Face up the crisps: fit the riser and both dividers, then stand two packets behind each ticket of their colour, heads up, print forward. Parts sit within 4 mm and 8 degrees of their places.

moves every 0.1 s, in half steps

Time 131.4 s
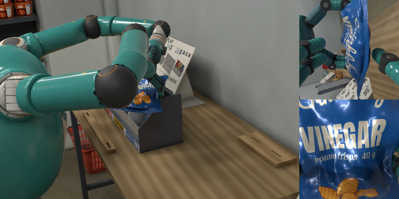C521 R485618554503591542598506479098t500439645i512556646m488553647e474576456 L489606573478542412509591541059t500539646i512462646m488463646e434580654

L495512478
Ri500497500
hold
hold
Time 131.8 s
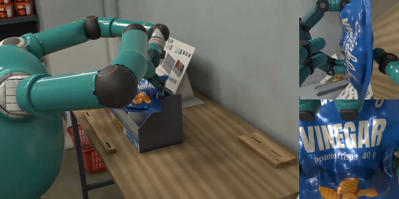C521 R485618554503591542598506479099t500439645i512556646m488553647e474576455 L488608570478542412509591541059t500539646i512462646m488463646e434581654

hold
Rt500504500
hold
hold
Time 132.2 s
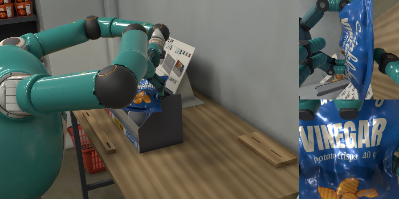C521 R485618554503591542598506479098t500440645i512556646m488553647e474576455 L488608570478542412509591541059t500539646i512462646m488463646e434581654

hold
hold
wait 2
L498504503495498503500t500491500i500508500m500508500
L496508505489494504500t500488500i500512500m500512500
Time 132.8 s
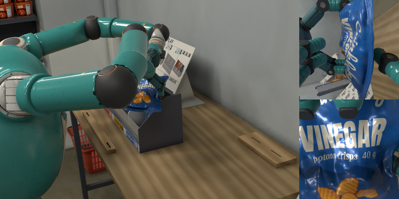C521 R485618553503591542598506479098t500440645i512556646m488553647e474576455 L488608570478541411508591540057t500537646i512463646m488464646e434582654

L496510505488494506500t500488500i500512500m500512500
L496506505491496505500t500488500i500512500m500512500
L499504502495498503500t500488500i500512500m500511500
Lt500487500i500511500m500511500
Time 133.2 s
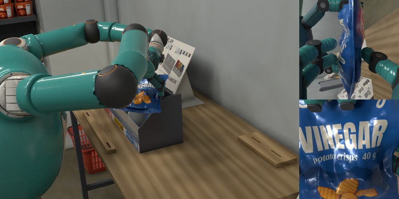C521 R485618554503591542598506479098t500440645i512556646m488553647e474576455 L487610571480534408504594534027t500522646i512478646m488478646e433585657

Lt500494500i500511500m500511500
Lt500494499i500505500m500505500
Lt500495499i500504500m500506499
Lt500494498i500502499m500504498
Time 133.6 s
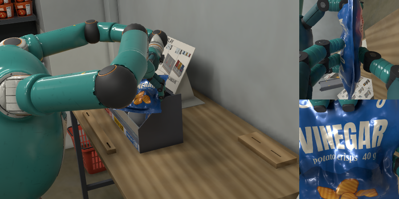C521 R485618554503591542598506479098t500440645i512556646m488553647e474576455 L488610571480534408504594534014t500516646i512487647m488484647e433585657

Lt500489496i500506498m500508497
Lt500484494i500510496m500512496
Lt500485493i500510496m500512496
R500498500 Lt500487494
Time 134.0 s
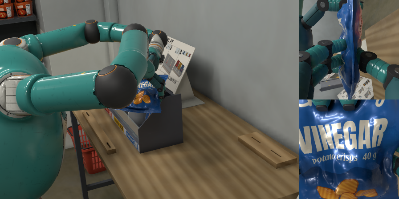C521 R485618554503591542598506479098t500439645i512556646m488553647e474576455 L487610571480534408504594534004t500510644i512490645m488488646e433585657

R499484492t500497501i500503500m500504500 Li500508497
R498466483t500485499i500517498m500519498
R498446473t500480496i500525495m500527495 L497500500501502496500
R500434462498502499500t500482494i500524493m500526493 L495500503503502492500m500509497
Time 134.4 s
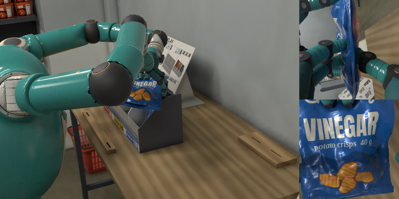C521 R485611550503591542598506479126t500425644i512571645m488570645e472573453 L487610571480534408505594534002t500509644i512491645m488489645e433585657

R510444439493514499500t500488495i500515495m500517494 L492498504508506486500e495478503
R522468418486526502500t500495498i500506498m500507497 L489498504511508480500e494472501
R533488401480536502500t500497499m500501499 L485498503515512471500
R539500396479542501500t500500499 L479498507520518462500t500492497m500508497
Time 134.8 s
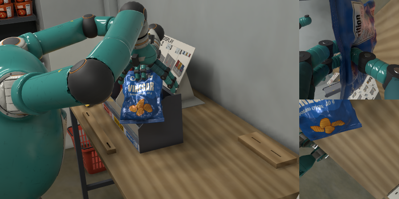C521 R489603533510594533592504462126t500414639i512586640m488586640e463568445 L485609571481544413521589541000t500508643i512491645m488489646e431580658

R539510396477544500500 L475500509525526456500
R539508396480544497500 L470498509527530450500i500506498m500508497
R540506394479544494500 L467496510532538446500t500493498m500507497
R538508397481542492500t500500501 L464498510535544446500t500495498i500505498m500506497
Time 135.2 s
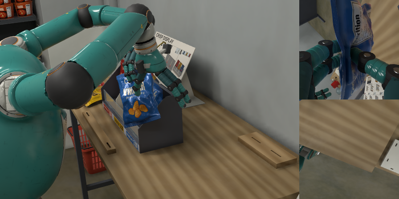C521 R499605507520597511572493431126t500414638i512585640m488585640e454567438 L478610574484571432565560547001t500507644i512490646m488489646e428570658

R535508408485540490500 L464498510538548449500t500496499i500504498m500505498
R529508421487534490500 L463498511538552451500t500498500i500503499m500504499
R523504439489526491500 L463498511539556457500t500499500i500502499m500503499
R516502457492518494500 L464498510540556463500t500499500i500501500
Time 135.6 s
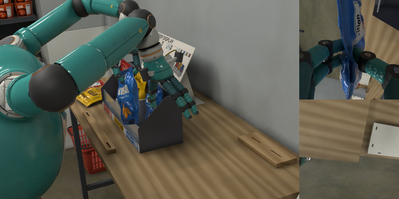C521 R505606491527596497554483417126t500414639i512585640m488585640e447567434 L470610577491592462594520526003t500509645i512490646m488488647e425558655

R510502477495510496500 L467498507539554470500t500499500m500502499
L469500506538550474500i500501500e493452467
L472502506533544480500t500499500
L477500507528538487500i500501500m500502500
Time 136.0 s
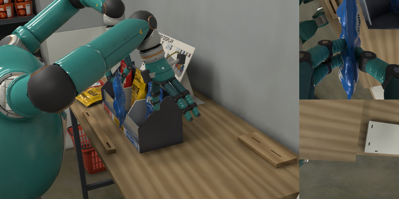C521 R506607489528596495551481416126t500414639i512585640m488585640e446567433 L463610578499599489600500494005t500510646i512490647m488487647e424549648

L482498506522530492500
L488500503518522494500
L492500501511514496500
L494500501507508498500
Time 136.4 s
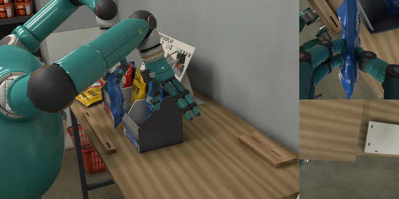C521 R506606489528596495551481416126t500414639i512585640m488585640e446567433 L461610579503600500598497479005t500511646i512489647m488487647e425546644

L497500500503504500500
hold
hold
hold
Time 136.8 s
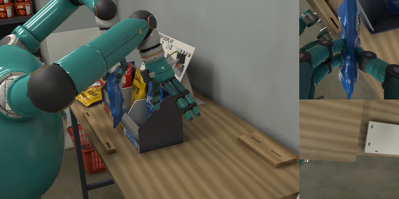C521 R506606489528596495551481416126t500414639i512585640m488585640e446567433 L461610579503600501597497478005t500511646i512489647m488487647e425545644

hold
hold
hold
hold
hold
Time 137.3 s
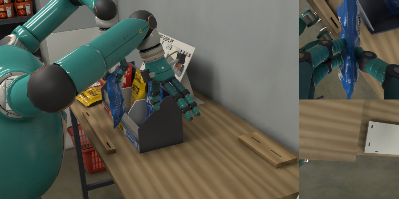C521 R506606489528596495551481416126t500414639i512585640m488585640e446567433 L461610579503600501597497478005t500511646i512489647m488487647e425545644

hold
hold
L505498504
L511498509
L520500516
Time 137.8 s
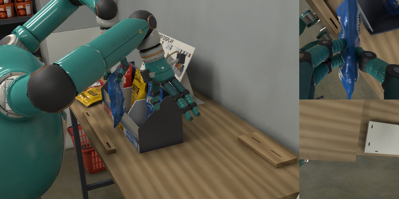C521 R506606489528596495551481416126t500414639i512585640m488585640e446567433 L462610580503600501597497477005t500511646i512489647m488487647e425546644

L530502524
L538502530500496500500
L544502535500492500500
L547502534499488502500
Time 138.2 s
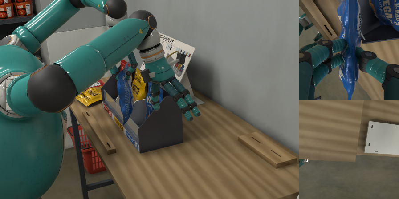C521 R506606489528596495551481416126t500414639i512585640m488585640e446567433 L470610587503600501598498480005t500511646i512489647m488487647e425548646

L547504534499484502500
L542508531499478502500
L534510524500474500500
L528514517502472501500
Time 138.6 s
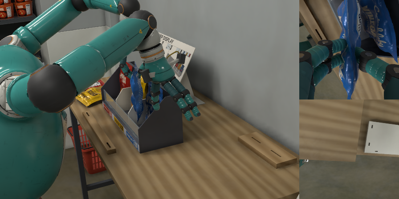C521 R506606489528596495551481416126t500414639i512585640m488585640e446567433 L478612593501600500600499496005t500511646i512489647m488487647e427551647

L523518510500470503500
L515524504499468504500
L508530499501468506500
L504534498499472507500
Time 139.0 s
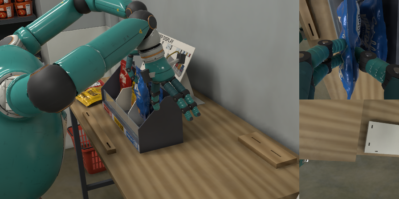C521 R506606489528596495551481416126t500414639i512585640m488585640e446567433 L482617595497600500598503519005t500511646i512489647m488487647e430554645

L502540497498476509500
L504540498498482509500
L506540499498486512500e514518488
L507536501497490510500
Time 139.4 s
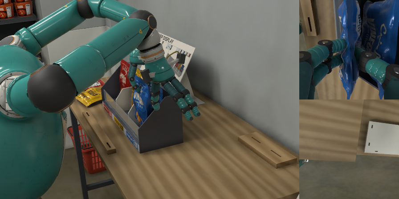C521 R506606489528596495551481416126t500414639i512585640m488585640e446567433 L482626594490599498594510533005t500511646i512489647m488487648e433558643

L512530502497494510500
L510522503497496510500
L510516503497498508500
L508510503498500506500
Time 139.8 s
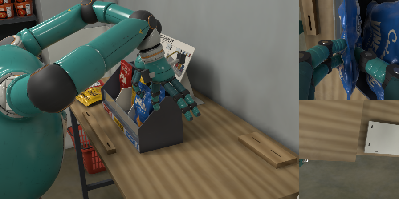C521 R506606489528596495551481416126t500414639i512585640m488585640e446567433 L484630595483598495592517536005t500511646i512489647m488487648e436563642

L506504502
L504502501
hold
hold
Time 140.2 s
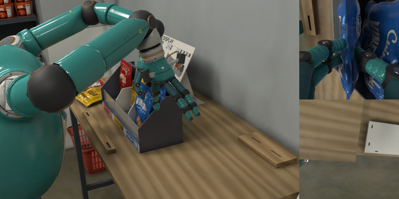C521 R506606489528596495551481416126t500414639i512585640m488585640e446567433 L485631595481598495591519536005t500510646i512489647m488487647e436564641

hold
L500498500t500500499i500500499m500502499
Lt500506500i500495500m500497499
Lt500512500i500490500m500492499
L500496500t500512500i500489500m500491499
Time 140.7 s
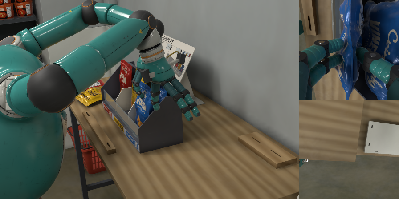C521 R506606489528596495551481416126t500414639i512585640m488585640e446567433 L485631595481598495591519536018t500518646i512483647m488483647e436564641

L500482500t500509500
L502464501t500505500
L504452501t500502500i500498500
L504446501
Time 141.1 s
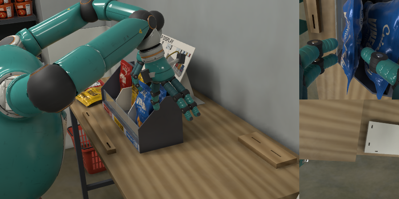C521 R506606489528596495551481416126t500414639i512585640m488585640e446567433 L486623595482598495591519536030t500524646i512478647m488478646e436561640

L504450501
L502462501
L502480501
hold
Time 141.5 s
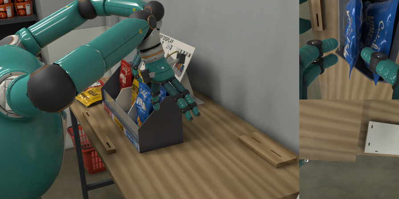C521 R506606489528596495551481416126t500414639i512585640m488585640e446567433 L486616596481598495591519536030t500524646i512477647m488477646e435558639

L500500500
hold
L500498500t500504500i500495500m500495500
L500488500t500512500i500487500m500487500
L500480500t500520500i500479500m500479500
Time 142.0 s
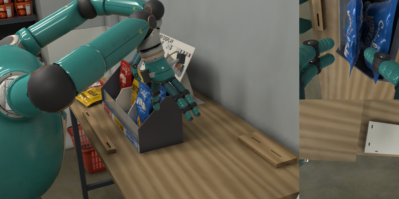C521 R506606489528596495551481416126t500414639i512585640m488585640e446567433 L486614596481598495591519536044t500531646i512470647m488470646e435558639

L500476500t500525500i500475500m500475500
L500478500t500527500i500473500m500473500
L500486500t500526500i500475500m500473500
Lt500524499i500476499m500480500
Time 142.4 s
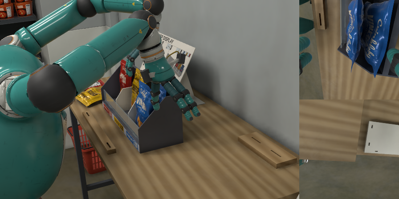C521 R506606489528596495551481416126t500414639i512585640m488585640e446567433 L486611596481598495591519536109t500564646i512438647m488437647e434556638

Lt500516499i500484499m500486500
Lm500492499
hold
hold
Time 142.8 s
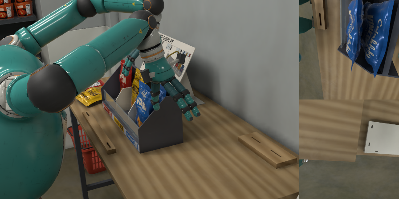C521 R506606489528596495551481416126t500414639i512585640m488585640e446567433 L486611596481598495591519536126t500576645i512426646m488427646e434556638

Lm500499500 B501502501
Lt500499500 B501506504
B501511507
B501515510
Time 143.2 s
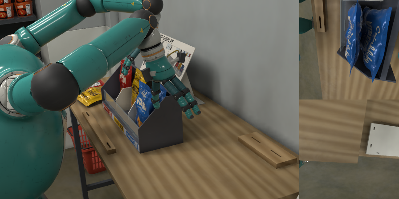C521 R506607494528596496553481417126t500414639i512585640m488585640e447567437 L485611600481598495591519537126t500575645i512426646m488426646e433556641

B502520513
B502524515
B503528517
B503531519
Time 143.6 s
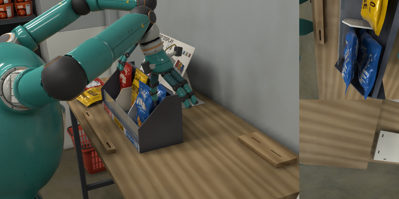C521 R506607511528596497556481420126t500414639i512585640m488585640e449567449 L479611615482598494589519541126t500575645i512426646m488426646e426556653

B503534521
B503535522
B503537523
L501500498 B503538524
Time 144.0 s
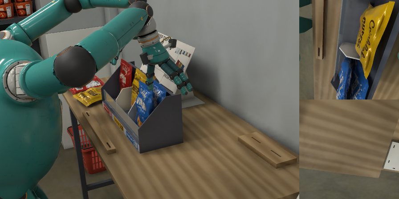C521 R504607534529596499562481424126t500414639i512585640m488585640e451567469 L470611637482598492586519547126t500575645i512426646m488426646e414556670

B503537524
B503536523
B503535522
B502533521
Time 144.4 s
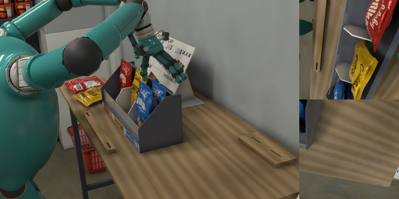C521 R500606558529596501567481428126t500414639i512585640m488585640e452567489 L459611658483598491582519553126t500575645i512426646m488426646e401556688

B502530519
B502527517
B503524515
B502520513
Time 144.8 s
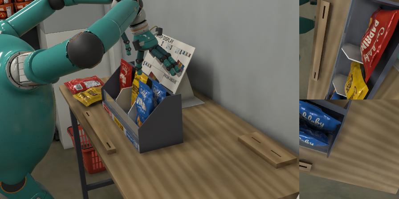C521 R496606575529596502570481432126t500414639i512585640m488585640e452567505 L451611673483598490580519557126t500575645i512426646m488426646e391556700

B502515510
B501510506
B500505503
hold
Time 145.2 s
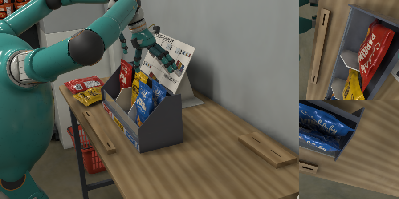C521 R494606581529596503572481433126t500414639i512585640m488585640e451567511 L447611678484598490579519559126t500575645i512426646m488426646e386556705

hold
hold
hold
hold
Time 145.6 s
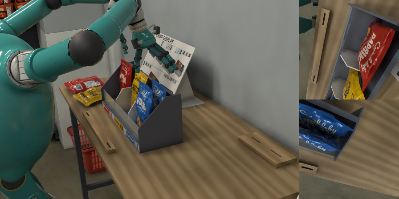C521 R495606580528596503572481433126t500414639i512585640m488585640e451567511 L448611678483598490579519559126t500575645i512426646m488426646e386556705

hold
hold
L492506517498510499500
L480514538498522496500
L470522560496534492500
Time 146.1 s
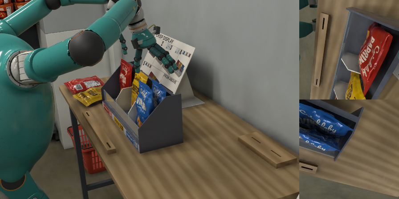C521 R495606580528596503572481433126t500414639i512585640m488585640e451567511 L446612680484598490582519554126t500575645i512426646m488426646e384557708

L464528574495544491500
L458534589495554491500
L451536597495560491500
L449538600495562491500
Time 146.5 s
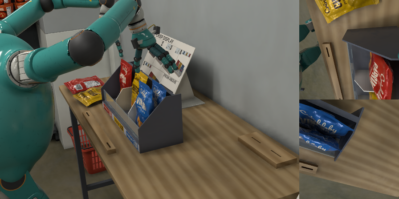C521 R495606580528596503572481433126t500414639i512585640m488585640e451567511 L436619700488599493598513516126t500575645i512426646m488426646e371561722

L451540601497562490500
L451540601497562490500e430524547
L451538601499562492500e431522539
L451538601499562492500e431524535
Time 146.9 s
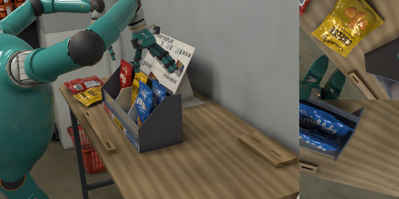C521 R495606580528596503572481433126t500414639i512585640m488585640e451567511 L425628722493600495596506471126t500575645i512426646m488426646e356567733

L451538601499562492500e434526529
L452540600501562493500e437526524
L453536598502562491500e441522520
L456536588502556494500
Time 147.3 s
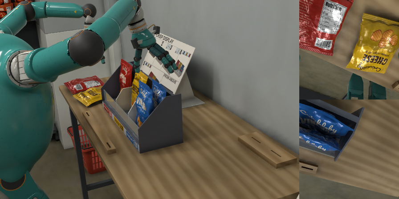C521 R495607580528596503572481433126t500414639i512585640m488585640e451567511 L414637744497600498573501431126t500575645i512426646m488426646e342573738

L462526577502548494500
L472522557501536496500
L481516541501526498500
L490508523501514498500
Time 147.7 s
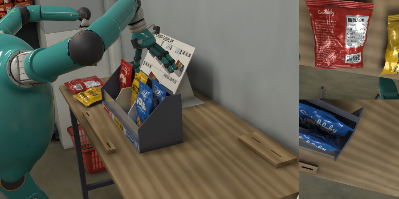C521 R494606580529596503572481433126t500414639i512585640m488585640e451567511 L407642757500600499550499414126t500575645i512426646m488426646e336576740

hold
hold
hold
Lt500501500
Lt500505498i500496498m500495498
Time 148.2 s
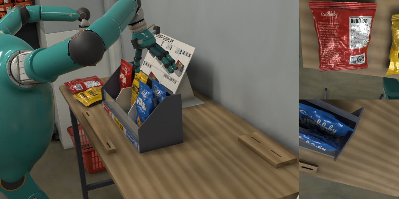C521 R495606580528596503572481433126t500414639i512585640m488585640e451567511 L407642758500600499549499413126t500575645i512426646m488426646e335576740

Lt500514492i500486493m500486493
Lt500521485i500477486m500477486
Lt500522482i500476484m500477484
Lt500515487m500484488
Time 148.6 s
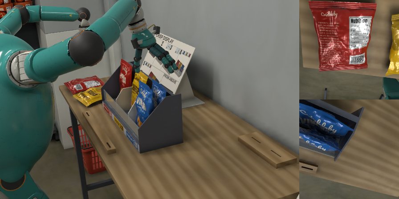C521 R495606580528596503572481433126t500414639i512585640m488585640e451567511 L407642758500600499549499413126t500597630i512403633m488403633e335576740

hold
hold
hold
L491522495t500496504i500504503m500505503
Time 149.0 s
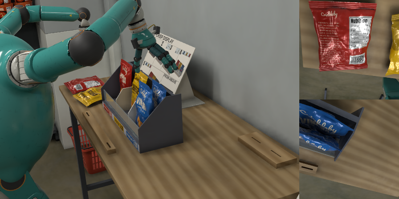C521 R495606580528596503572481433126t500414639i512585640m488585640e451567511 L407642758500600500549499413126t500602626i512398629m488398629e335576740

L481544492t500488510i500513508m500513508
L469566488t500488510i500513508m500513508
L464578484t500488509i500511507m500512507
L466584485t500495504i500503502m500504503
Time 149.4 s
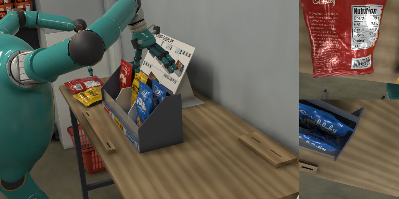C521 R495606581528596503572481433126t500414639i512585640m488585640e451567511 L400657755500600500549500413126t500589637i512411637m488413638e330580741

L474580487t500496503i500505503m500504503e488520503
L486572492t500498501m500502501
L495560496t500499501i500503502m500502501
L498554499t500496503i500503502m500503502
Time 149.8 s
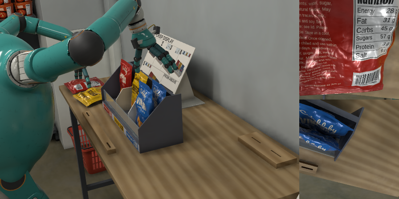C521 R495606580528596503572481433126t500414639i512585640m488585640e451567511 L397672754500600500549500413126t500586639i512415640m488415639e329585742

L500544500t500491504i500506503m500506503
L500526500t500501500i500500501m500499500
Lt500503498i500498499
Lt500505497
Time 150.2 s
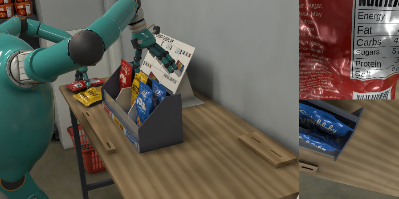C521 R495606580529596503572481433126t500414639i512585640m488585640e451567511 L397677754500600500549500413126t500585639i512415640m488415640e331588742

hold
Lt500501500
hold
hold
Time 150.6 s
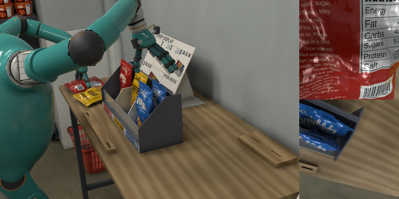C521 R495606580528596503572481433126t500414639i512585640m488585640e451567511 L397677754500600500549500413126t500587639i512415640m488414640e331588742

R499500502500498500500t500502501i500497502 Lt500497502i500501501m500501501
R494498513499490502500t500510506i500489506m500492505 L499500502t500489506i500509506m500510506
R489494527499478504500t500513506i500486506m500489507 L499500502500502500500t500486506i500512507m500513507
R483492538499470507500i500486504m500489506 L499502502t500487505i500514506m500514506
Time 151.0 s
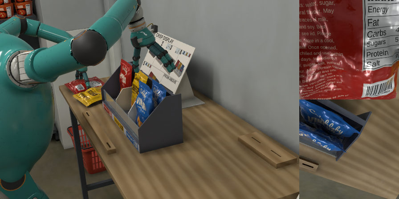C521 R493606583527596505577482439126t500422644i512577645m488580643e453567512 L397676754500600500548500412126t500580643i512419643m488419643e330588742

R480492545499464507500t500508502i500489502m500488503 Li500515504m500513504
R478492554499456507500i500487501m500488502 Lt500495502m500511502
R474490561499450507500t500503500i500488500m500487500 Lt500495502i500512502m500511502
R472488567501446506500t500504500i500488500m500488500 Lt500493501i500514501m500514501
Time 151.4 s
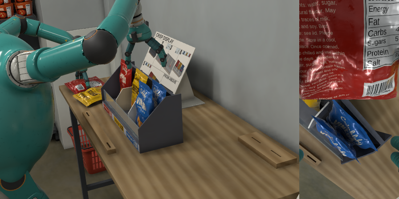C521 R487604596518598513595487471113t500430646i512559647m488562647e459568519 L397676754500600501548501412126t500575644i512429645m488429645e330588742

R470486570502442507500t500510500i500489500m500489500 Lt500491501i500509501m500509501
R469486572505440507500t500510500i500488500m500489500 Lt500486501i500509501m500509501
R469488572506440505500t500510500i500488500m500488500 Lt500491502i500505502m500505502
R469488572509440502500t500508500i500488500m500489500e527504547 L498508499t500493504i500510503m500509503
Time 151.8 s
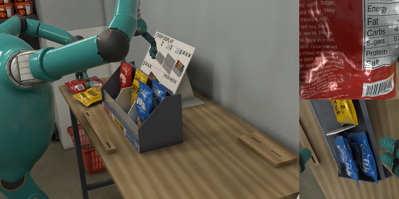C521 R480601612506598521598490515088t500442646i512545647m488548647e467570529 L397675754500600501548501412120t500570644i512433645m488433645e330588742

R467486574510440500500t500509500i500495500m500489500e526504548 L497504500t500490504i500513503m500513503
R467486574512440502500t500509500i500495500m500495500e526508554 L498490499t500488504i500514503m500514503
R469488575513440500500t500510500i500497500m500495500e525510555 L498474499
R469486572515442497500t500510500i500497500m500496500 L502452501t500491501i500508501m500508501
